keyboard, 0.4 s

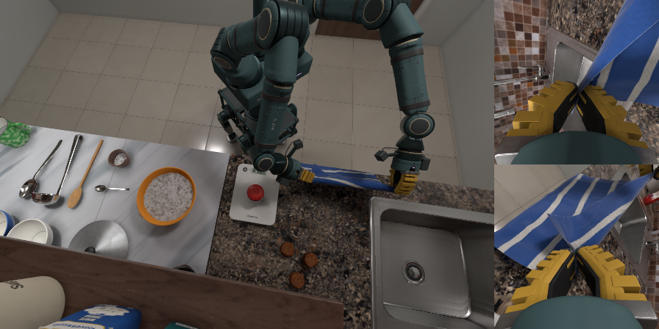R 182 737 220, 81 57 -14, 42 -73 -54, 0. L 444 681 157, -9 57 -81, 5 82 57, 0. Camera 840, -3 94 34, 100 3 0

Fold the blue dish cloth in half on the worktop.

R> a5 r9 s35 k1 e1 x1 L> a6 r11 s38 k3 q4 j1
